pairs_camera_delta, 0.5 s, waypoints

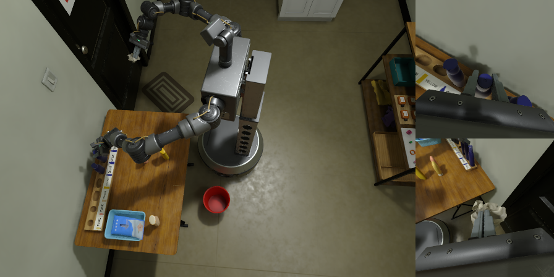R -449 -510 1659, -41 78 48, -89 -45 -3, 2. L -684 89 1621, -73 44 53, -27 -89 37, 28. Base. Camera 2344, -5 -37 -93

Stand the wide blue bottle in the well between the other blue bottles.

R: position x=-1 y=+0 z=+0 rotation rx=+0.0 ry=+0.0 rz=+0.1 grip=-2 | L: position x=+1 y=+4 z=+9 grip=+20 | base forward=+0 left=+0 turn_left=-0.1
